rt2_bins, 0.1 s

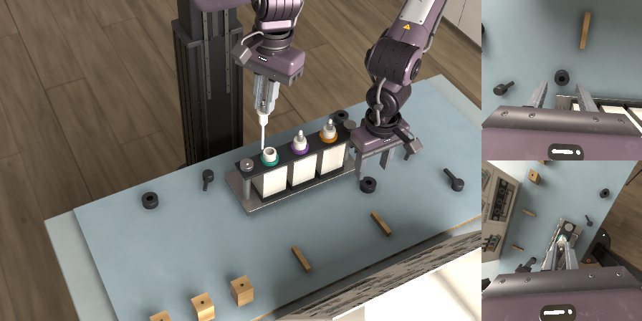R 441 -130 1144, 7 -13 -99, -87 -49 0, 12. L 514 93 926, 0 0 -100, 0 -100 0, 52. Base. Camera 1178 -545 1933, -60 30 -74, 45 89 -1

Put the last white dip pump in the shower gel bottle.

0 125 133 122 128 128 128 255 128 128 128 128 128 128 133 128 128 128
